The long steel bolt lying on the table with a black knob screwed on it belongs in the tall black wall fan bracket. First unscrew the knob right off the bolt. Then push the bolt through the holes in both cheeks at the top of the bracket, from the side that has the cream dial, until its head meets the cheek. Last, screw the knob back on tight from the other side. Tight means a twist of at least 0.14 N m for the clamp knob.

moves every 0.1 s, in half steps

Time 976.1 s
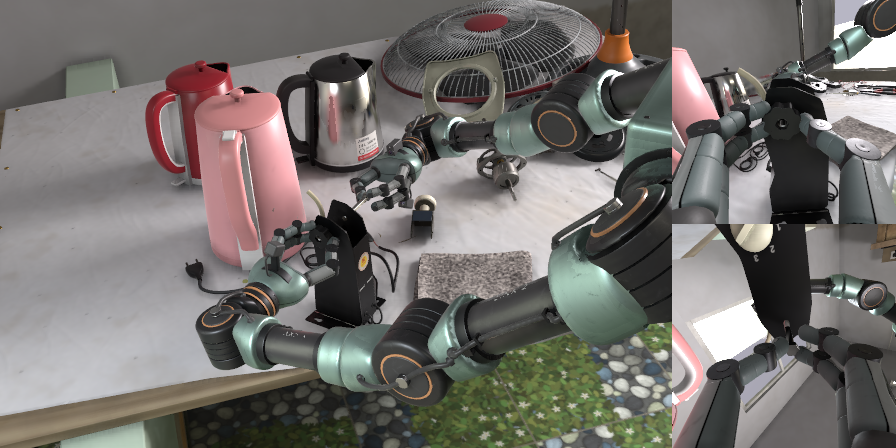C536 R493707551449492414585483451006t500496643i512522647m488517646e575676553 L474706524554498584583518447024t500520645i512479646m488479646e508684436

R503496495 L504496498
L505496496
R505496496 L507496493
L511496490
L511496490
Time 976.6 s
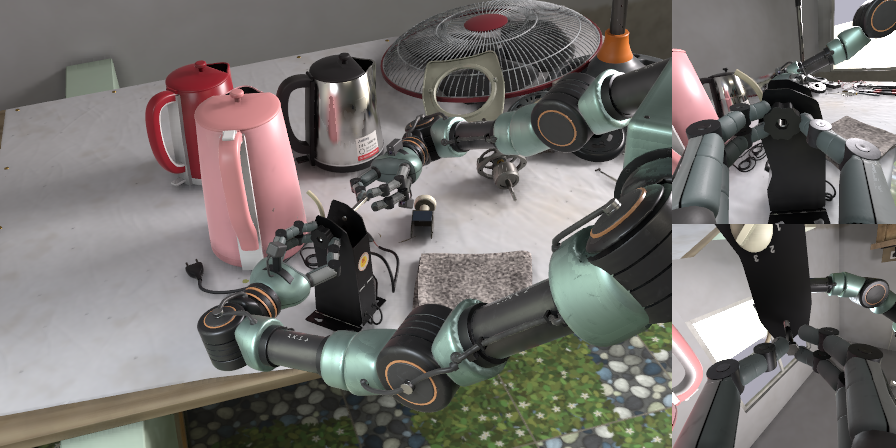C536 R493707551449492414585483451007t500496643i512522647m488517646e575676553 L475706523554498584583518447024t500521645i512479646m488480646e509686434

R502496497 L508496495
L506498499
R501496494 L505498503
hold
R503498492
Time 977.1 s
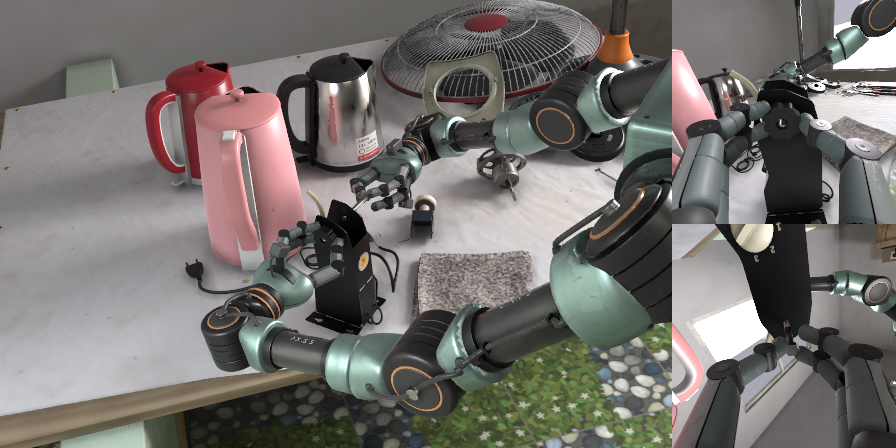C536 R493708551449492414585483451007t500496643i512522647m488517646e574675553 L476706523554497584583518447024t500521645i512479646m488480646e510687434

R501498491 L506496501
hold
hold
hold
R501496491491500485500
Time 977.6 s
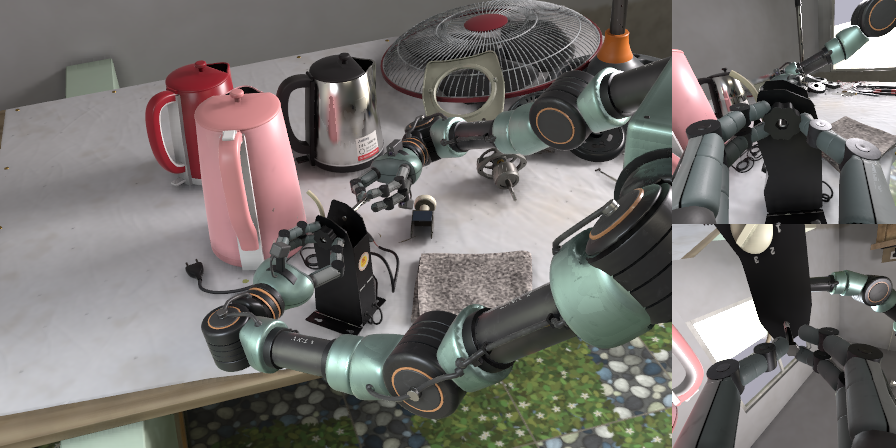C536 R493708551449492414585482451006t500496643i512522647m488517646e574675553 L476706523554498584583518447024t500521645i512479646m488480646e511687434

R502498489480500469500
R503500488469500455500
R503500488464500445500
R504498486460500440500
R504498486461502438500
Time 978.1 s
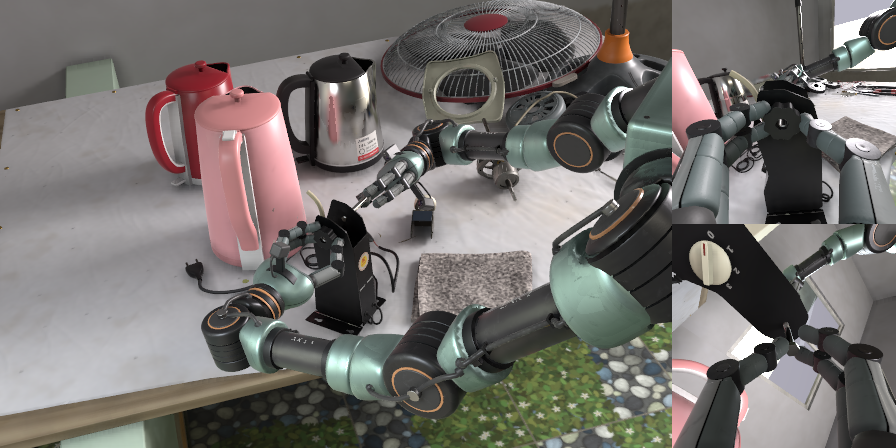C536 R493708550445491417565432465006t500496643i512522647m488517646e581684549 L476706523554497584583518447024t500521645i512479646m488480646e511687434

R503498488461502438500
R503496488460500440500
R503496488460500440500
R504496486460500440500
R503494488460502440500
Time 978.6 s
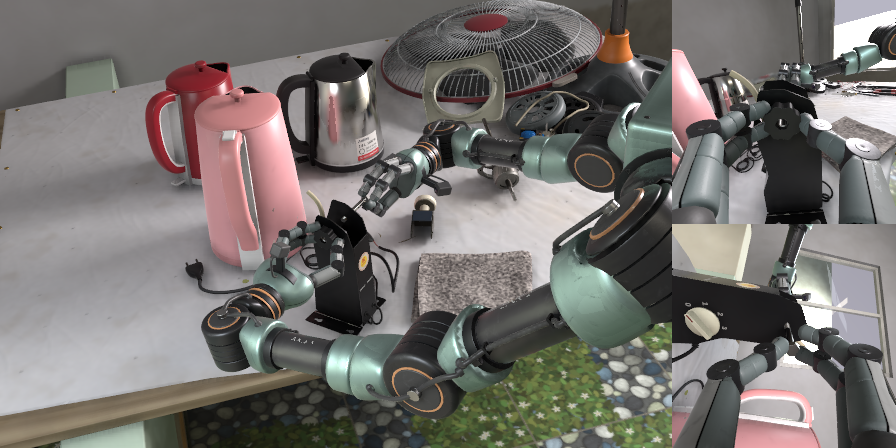C536 R494708548440494420517402495006t500496643i512522647m488517646e588691546 L476706523554497584583518447024t500521645i512479646m488480646e511687434

R501492487459500437500
R500492488459500437500
R500492488460500440500
R500492488460500440500 L505496503
R500492488460500440500
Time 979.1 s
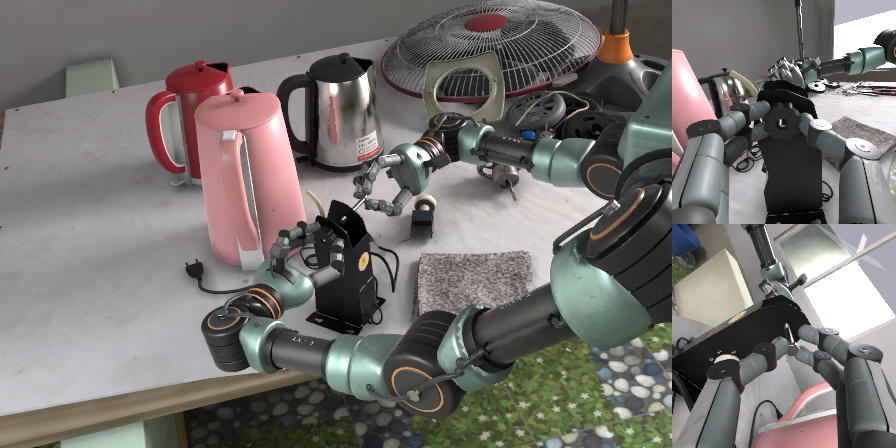C536 R495707547438500422462413531006t500496643i512522647m488517646e592695544 L476706523554497584583518447024t500521645i512479646m488480646e511687434

R500492488460500440500
R499490490459500437500
R498490492461500438500
R498490492462500444500
R498492492477500465500
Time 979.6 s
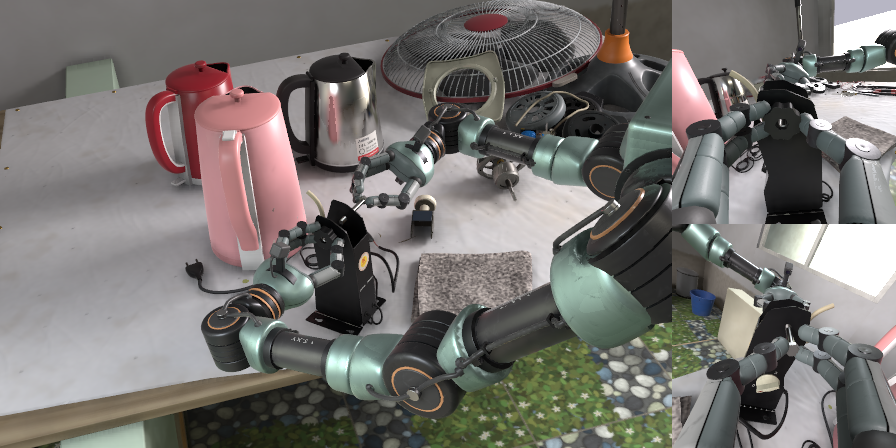C536 R495705547438506421427459554007t500496643i512522647m488517646e593695543 L476706523554497584583518447024t500521645i512479646m488480646e511687434

R497496493491500488500
hold
hold
R500496493
hold
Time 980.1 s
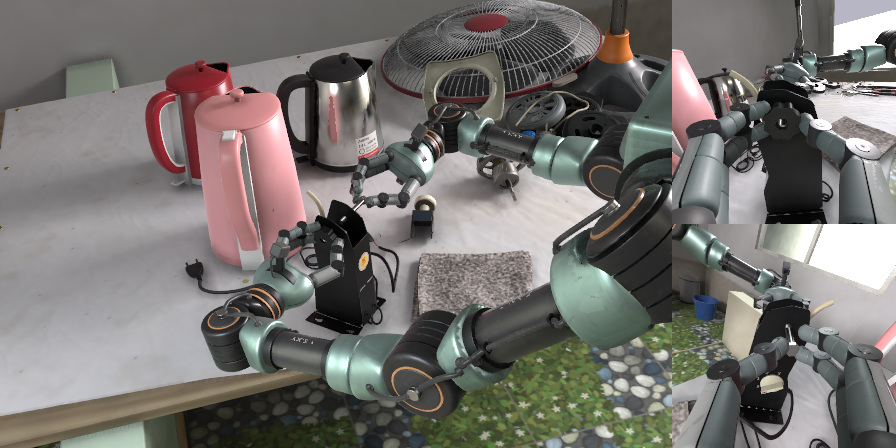C536 R495705546438506421426462555007t500496643i512522647m488517646e593695543 L476706523554497584583518447024t500521645i512479646m488480646e510687434

R500496493502498501500
R498498492509498515500
R498500492520498531500
R498502492530498547500
R496502491536498555500
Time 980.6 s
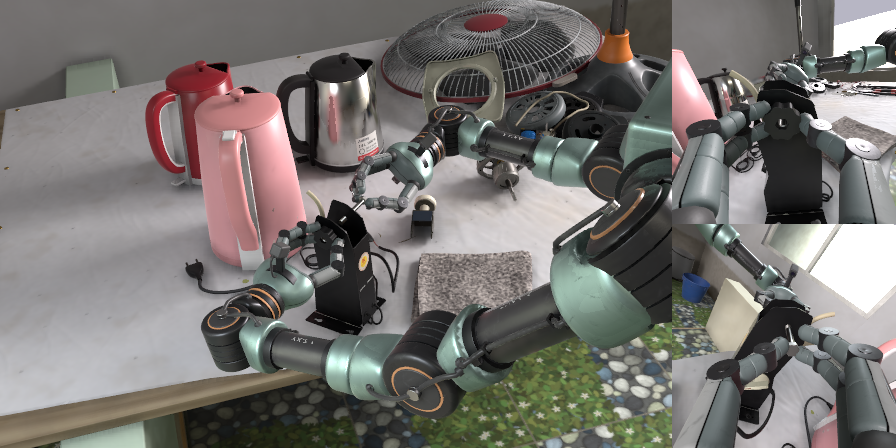C536 R494706546438504422439435546006t500496643i512522647m488517646e593695543 L476706523554497584583518447024t500521645i512479646m488480646e510687434

R495504492540498560500
R495504492542498561500
R495504492541498563500
R493502493541498563500
R493502493540498560500
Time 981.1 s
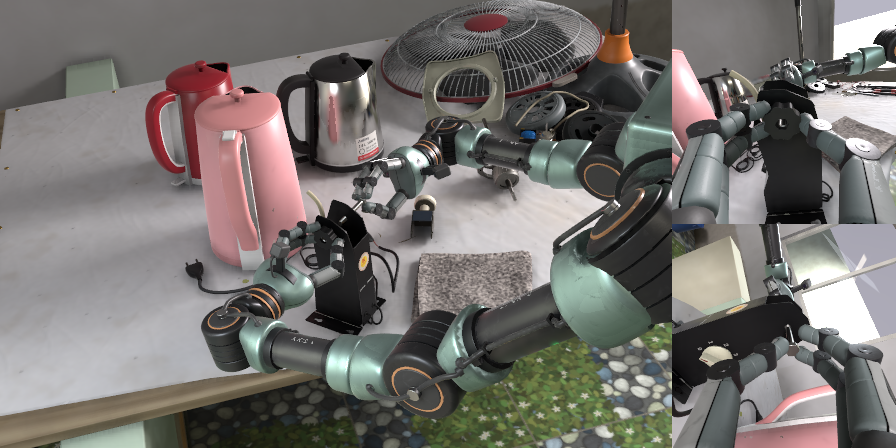C536 R493708546438498421481403517006t500496643i512522647m488517646e591694543 L476706523554498584583518447024t500521645i512479646m488480646e511687434

R493502493542498561500
R493500493543498564500
R491500495541500563500
R491498495542500561500
R491498495544498562500
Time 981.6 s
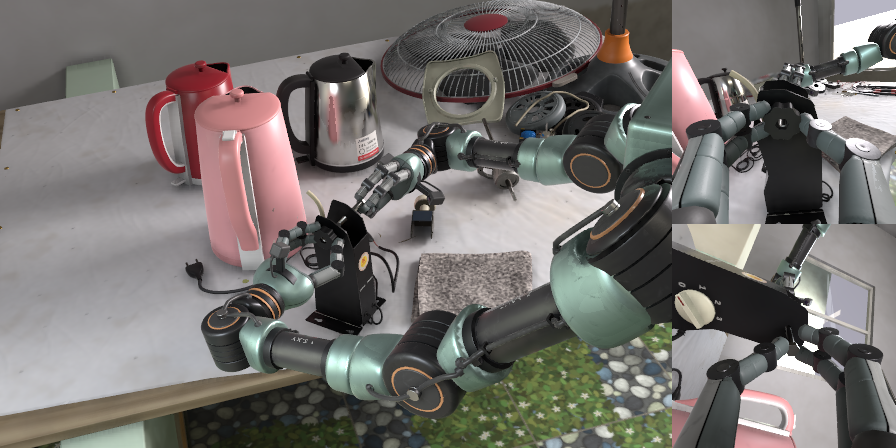C536 R492708547441493419542412477006t500496643i512522647m488517646e586691545 L476706523554497584583518447024t500521645i512479646m488480646e511687434

R491496495542498561500
R490496494540498560500
R493496493540498560500
R493494493544498562500
R493494493542500561500
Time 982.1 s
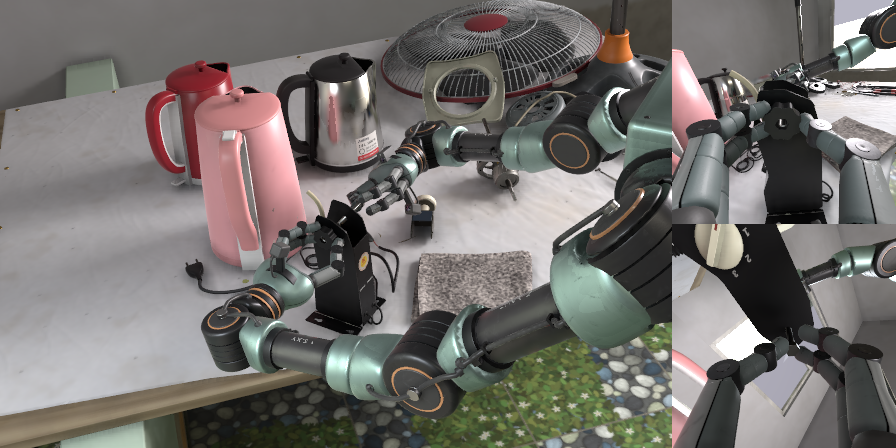C536 R490708547447493416579461453006t500496643i512522647m488517646e579683548 L476706523554497584583518447024t500521645i512479646m488480646e511687434

R493492493540500557500
R495494492526500537500
hold
hold
R498496492
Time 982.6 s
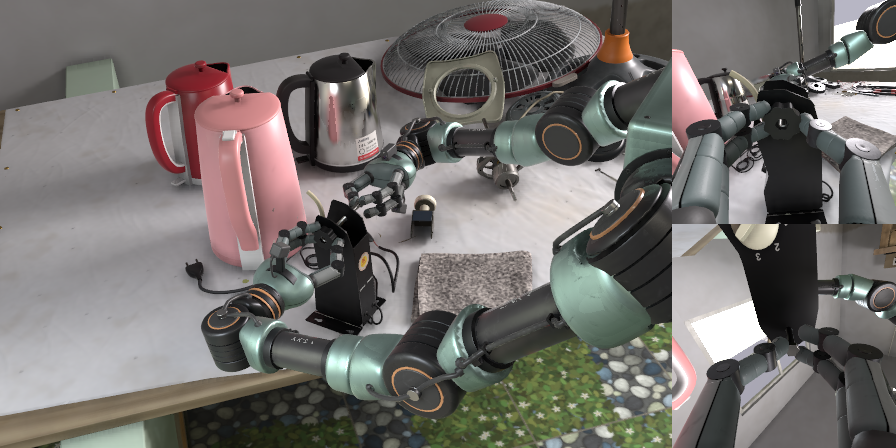C536 R489708547448493415585486449006t500496643i512522647m488517646e576680549 L476706523554497584583518447024t500521645i512479646m488480646e511687434

hold
hold
R499498490491500485500
R500500488480500469500
R501502487470500453500
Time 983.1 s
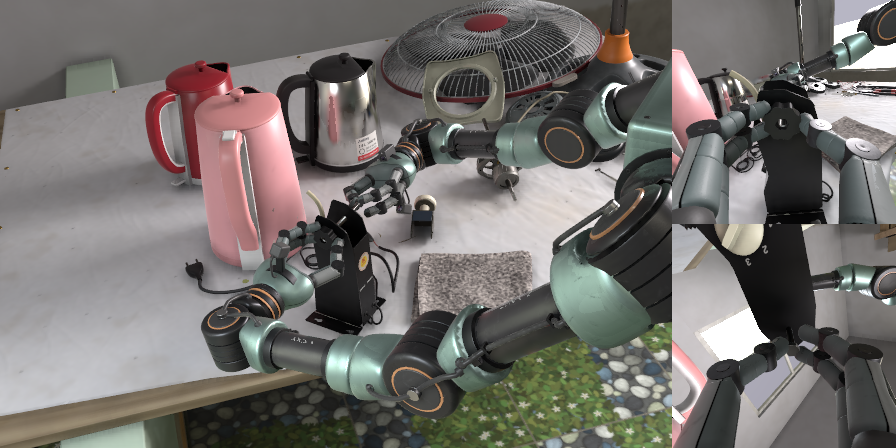C536 R489708547447493415582469452006t500496643i512522647m488518646e577681549 L476706523554497584583518447024t500521645i512479646m488480646e511687434

R502500485464500445500
R502500485460502440500
R504500486459502437500
R504498486459502437500
R504498486459500437500
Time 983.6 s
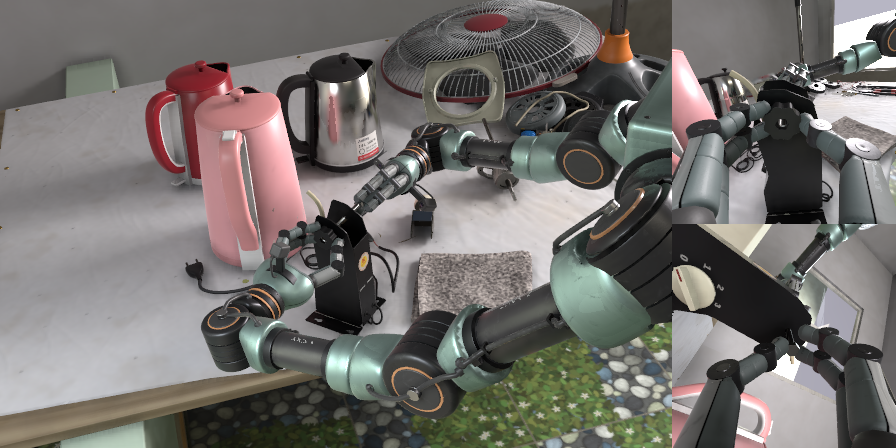C536 R491708545443494418548417472006t500496643i512522647m488518646e583689545 L476706523554497584583518447024t500521645i512479646m488480646e511687434

R502496485460500440500
R502496485459500437500
R504496486459502437500
R501494487459502437500
R501492487457500436500
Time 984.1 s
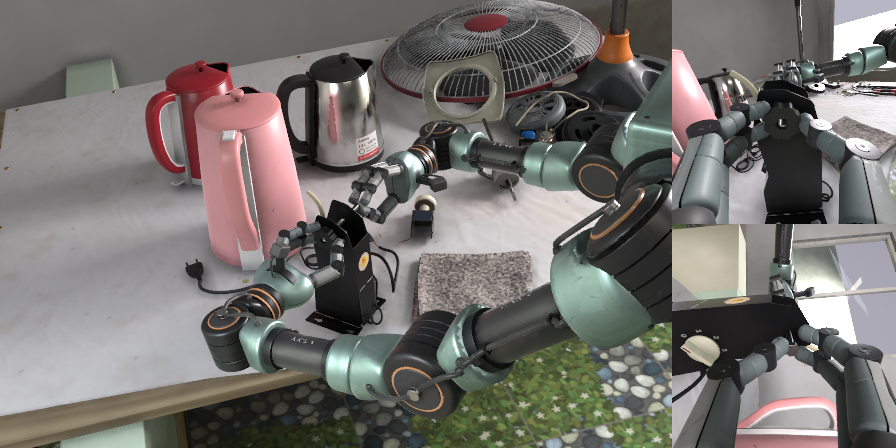C536 R491708543439498421493401508006t500496643i512522647m488518646e589694542 L476706523554497584583518447024t500521645i512479646m488480646e510687434

R501492487458500439500
R500492488460500440500
R500492488461500438500
R499492490459500437500
R499492490458500439500
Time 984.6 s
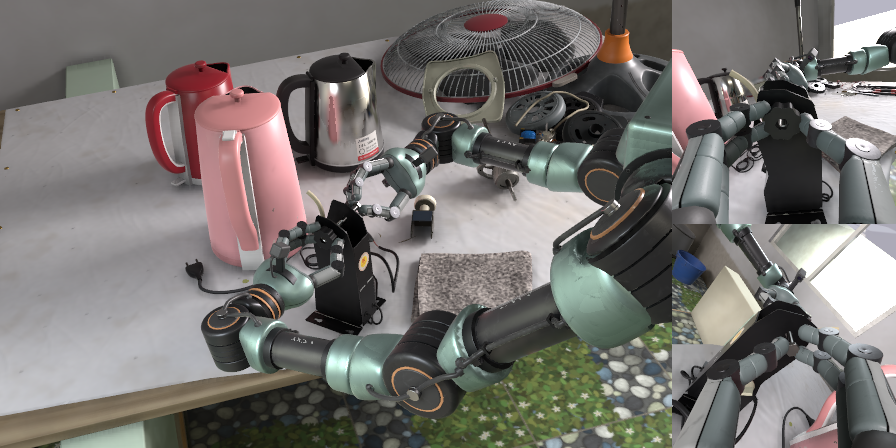C536 R492706542439503421447425539006t500496643i512522647m488518646e591695541 L476706523554497584583518447024t500521645i512479646m488480646e510687434

R497490489460500440500
R496490491463500442500
R496492491475500464500
hold
hold
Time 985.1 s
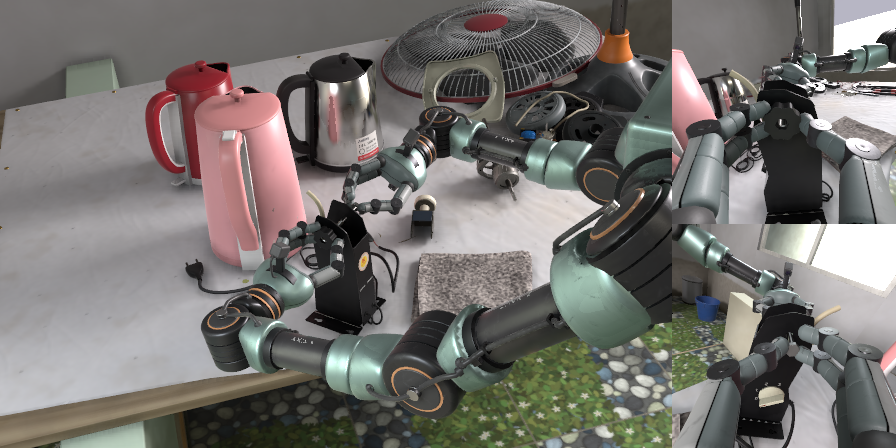C536 R491705542440506420425462554006t500496643i512522647m488518646e590695541 L476706523554497584583518447024t500521645i512479646m488480646e510687434

hold
R500498493509498512500
R498500492520498529500
R498502492528498543500
R499504490533498553500
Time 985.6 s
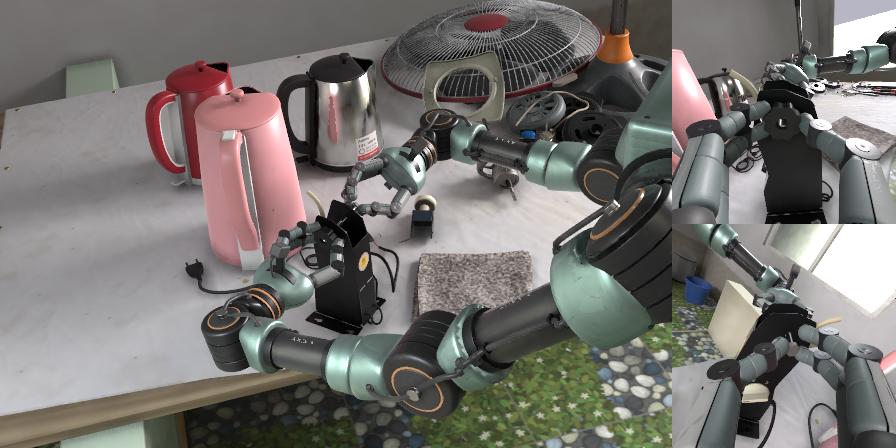C536 R491706542439504421436438546006t500497643i512522647m488518646e590695541 L476706523554497584583518447024t500521645i512479646m488480646e510687434

R496506491536500555500
R495506492537500558500
R495504492537498558500
R495502492538498556500
R495502492536498555500
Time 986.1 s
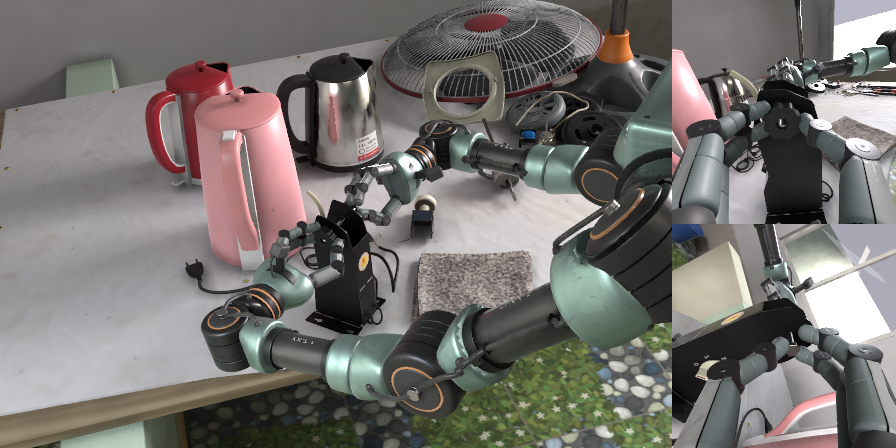C536 R490708542439499421479404518006t500497643i512522647m488518646e590695540 L476706523554497584583518447024t500521645i512479646m488480646e511687434

R494502491538498556500
R493502493538498556500
R493500493536498553500
R495498492523500535500
hold
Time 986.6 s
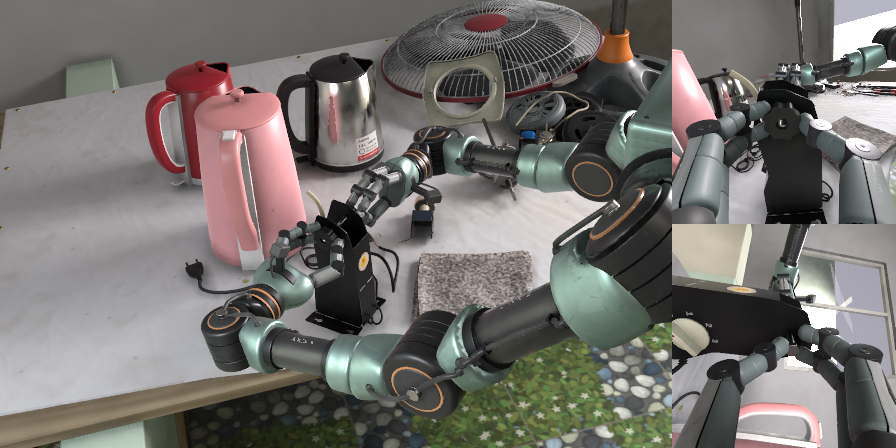C536 R489708542440495420520402491006t500497643i512522647m488518646e586693541 L476706523554497584583518447024t500521645i512479646m488480646e510687434

R500498493
hold
hold
R497498493508498510500
R496498495517498522500
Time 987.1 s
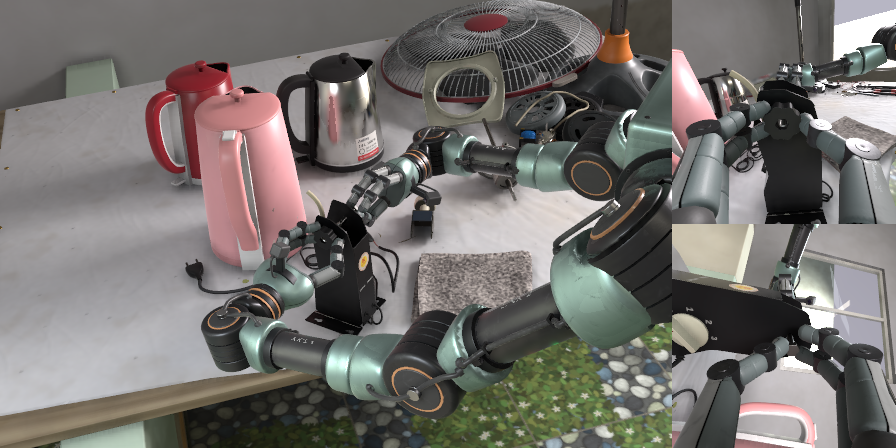C536 R489708542441495419525404488006t500497643i512522647m488518646e586692542 L476706523554497584583518447024t500521645i512479646m488480646e511687434

R494498494522498533500
R494498494527498540500
R494498494529498544500
R493498493529500544500
R493496493529500544500
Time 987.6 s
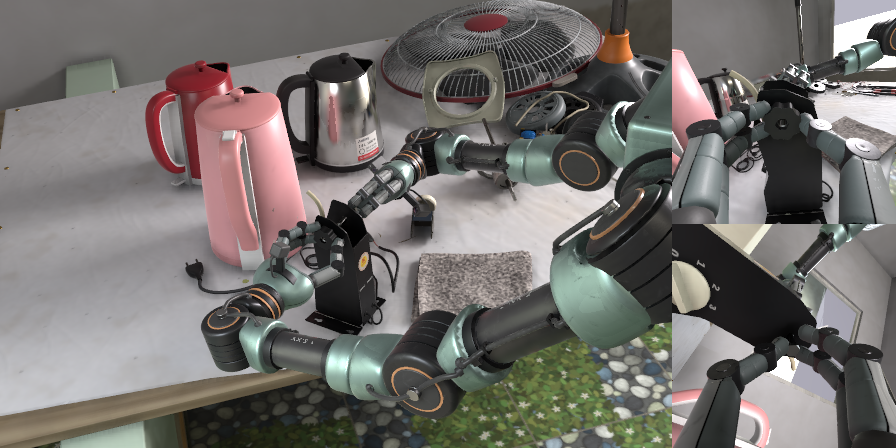C536 R488708542444493418557425467006t500497643i512522647m488518646e581689543 L476706523554497584583518447024t500521645i512479646m488480646e510687434

R494496491529498544500
R494496491531498545500
R494496491531498545500
R495496492529498544500
R494496491527500540500
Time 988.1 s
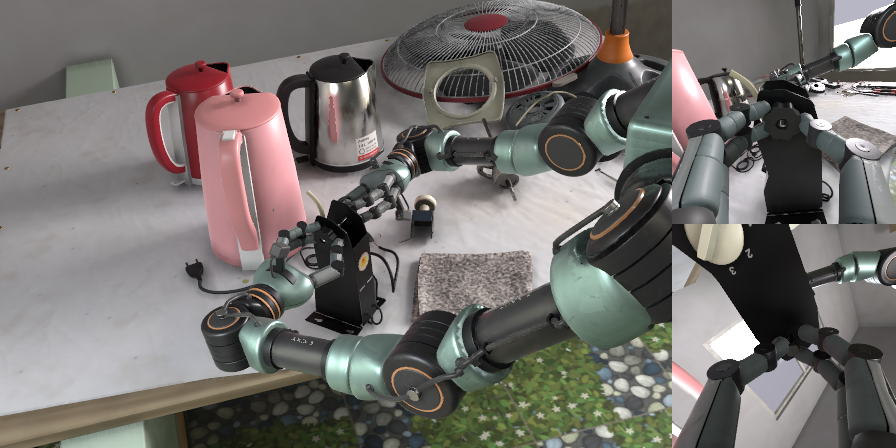C536 R487708542448493415581464453006t500497643i512522647m488518646e576683546 L476706523554497584583518447024t500521645i512479646m488480646e510687434

R496496491517500525500
hold
hold
R499500490495500492500
R501500491489500484500
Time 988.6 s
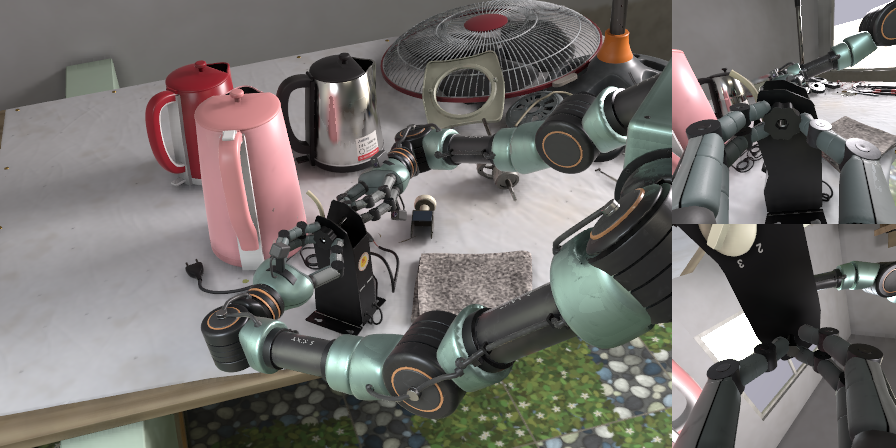C536 R487708542448493415582468453006t500497643i512522647m488518646e575682546 L476706523554497584583518447024t500521645i512479646m488480646e510687434

R502502489481500470500
R503502488474500458500
R505502489468502449500
R505502489465502446500
R506500487464500445500
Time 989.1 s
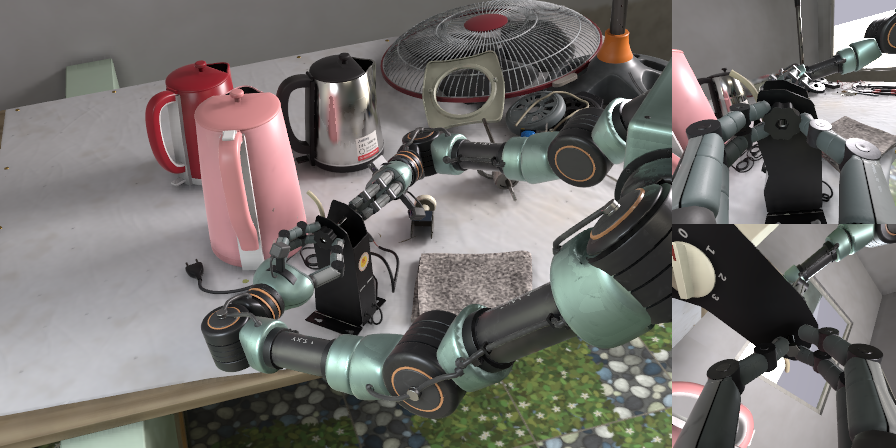C536 R488708542445493417560427466006t500497643i512522647m488518646e580687544 L476706523554498584583518447024t500521645i512479646m488480646e510687434

R506500487464500445500
R505500489464502445500
R503498488467502447500
R503498488472500457500
R504498490477500465500
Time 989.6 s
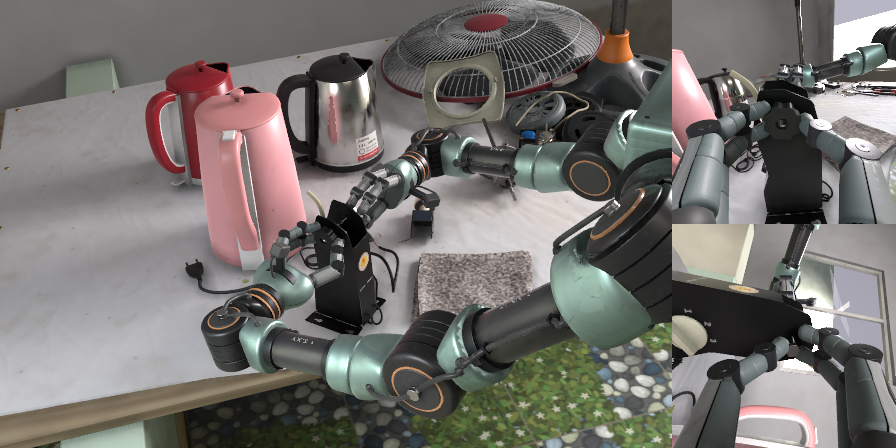C536 R489709541441495419520402491006t500497643i512522647m488518646e585692541 L476706523554498584583518447024t500521645i512479646m488480646e510687434

R501498491487500480500
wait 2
R500498493 L503496502
R501498494 L503496499
L503498499
R500500496 L501500498
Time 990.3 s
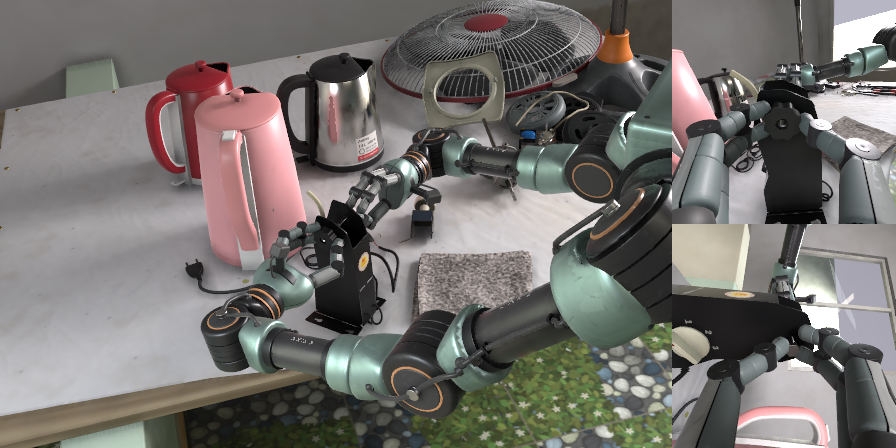C536 R489708541441495420515401495006t500497643i512522647m488518646e586693541 L476706523554497584583518447024t500521645i512479646m488480646e510687434

L500506496
L500514496
L501518498
L503518499
L504512500
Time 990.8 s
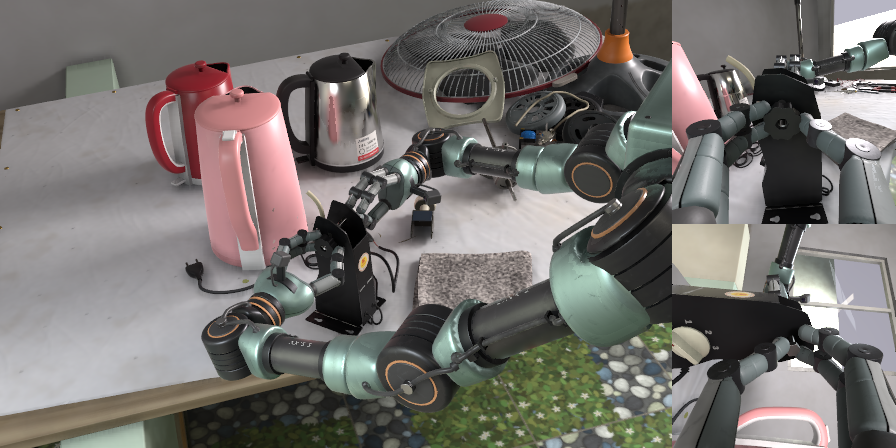C536 R489708540441495420515401495006t500497643i512522647m488518646e586693541 L476710522554497584583518447024t500521645i512479646m488480646e509685435

L503506502
L503502502
L505498503
R502498497
hold
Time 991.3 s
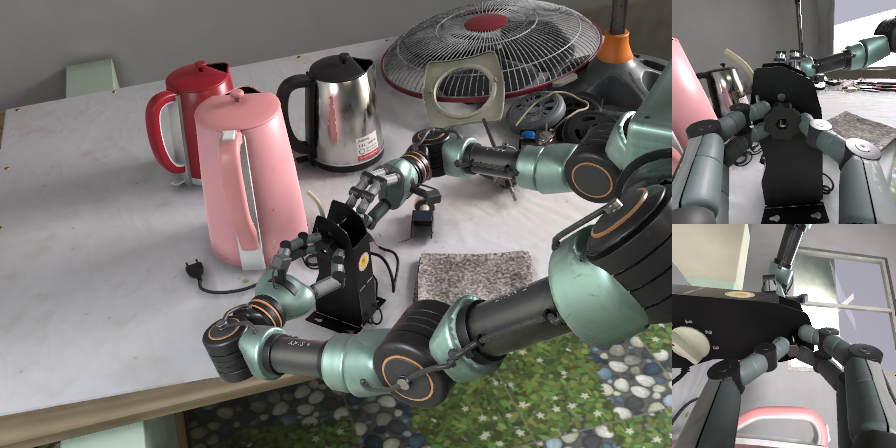C536 R489709541441495420514401495006t500497643i512522647m488518646e586693541 L476711523554497584583518447024t500521645i512479646m488480646e508684436

hold
R500498496508500510500
R498500496517500522500 L504498500
R496500495520498531500
R496498495521498534500
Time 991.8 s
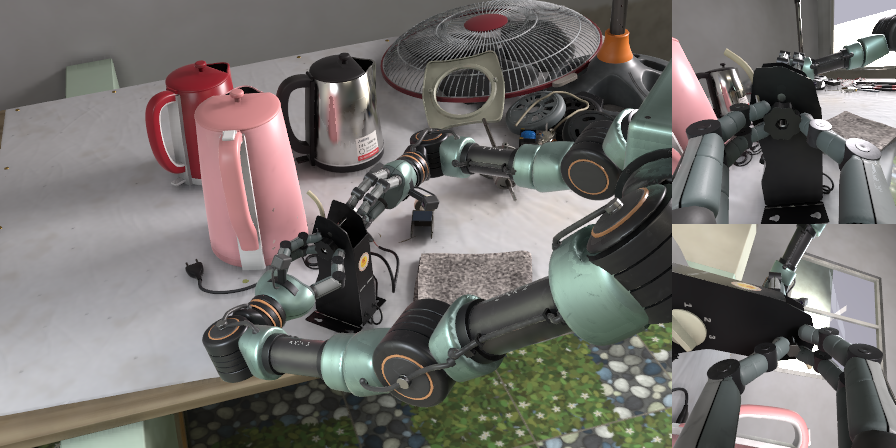C536 R488709541442494419531406484006t500497643i512522647m488518646e584692541 L476711523554497584583519447024t500521645i512479646m488480646e508684436

R495498497525500536500
R495498497527500540500
R496498495527500540500
R496496495525500539500
R496496495525498536500
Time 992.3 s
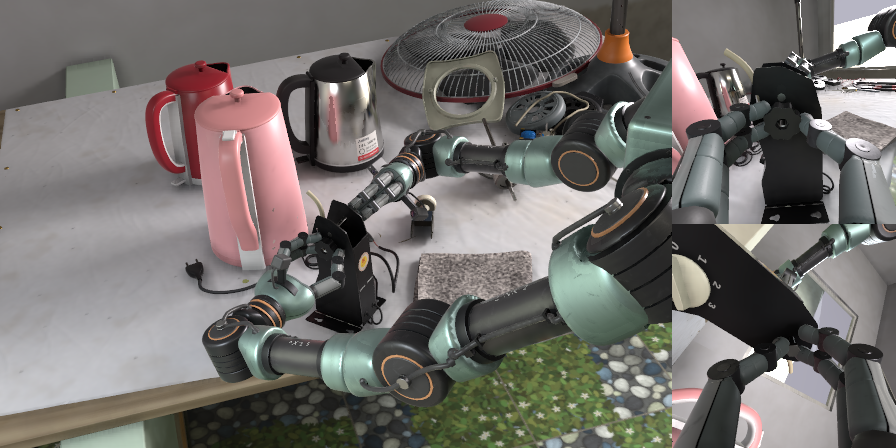C536 R487709541444493417561428466006t500497643i512522647m488518646e581689543 L476711523554497584583519447024t500521645i512479646m488480646e508684436

R495496497524498534500
R498496496517500522500
hold
hold
hold
